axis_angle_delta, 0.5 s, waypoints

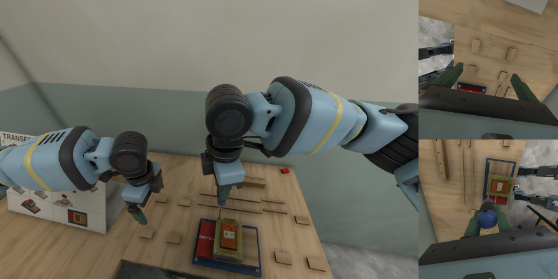R 396 -30 243, 0 -1 -100, -98 -19 0, 31. L 426 175 131, 0 0 -100, 99 -15 0, 106. Head 0 38. Camera 182 0 563, 79 0 -62, 0 -100 0

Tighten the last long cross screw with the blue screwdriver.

right position: 0.0 0.2 0.0; rotation: 0.00 0.01 1.00 66.4; gripper: 0.0
left position: 0.0 0.0 0.0
